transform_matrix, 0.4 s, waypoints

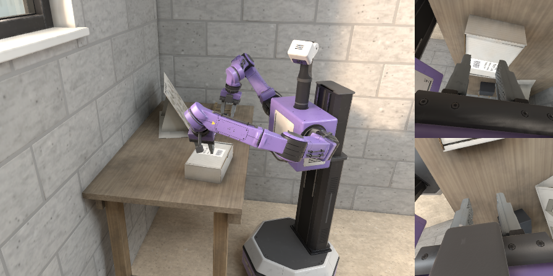R 356 -158 194, 14 -8 -99, 86 -48 16, 40. L 545 179 194, -25 -45 -86, 87 -49 0, 40. Base. Camera 826 1336 801, -22 -88 -43, -97 24 0
right matrix: 0.487 0.863 0.137 0.356 0.874 -0.480 -0.077 -0.158 -0.001 0.157 -0.988 0.194; gripper: 0.040
left matrix: 0.420 0.873 -0.247 0.545 0.750 -0.487 -0.447 0.179 -0.511 0.002 -0.860 0.194; gripper: 0.040
base: 0.000 0.000 0.000

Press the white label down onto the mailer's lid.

right matrix: 0.487 0.863 0.137 0.356 0.874 -0.481 -0.076 -0.158 0.000 0.157 -0.988 0.194
left matrix: 0.420 0.873 -0.249 0.546 0.752 -0.488 -0.442 0.183 -0.507 -0.002 -0.862 0.195
